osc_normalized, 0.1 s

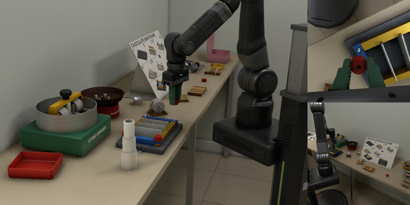R 204 303 122, 0 0 -100, -23 97 0, 25. Base. Camera -958 1314 639, 75 -58 -32, -61 -79 1

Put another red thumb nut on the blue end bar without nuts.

[0.002, -0.005, -0.009, 0.000, 0.000, 0.000, 0.98, 0.000, 0.000, 0.000]
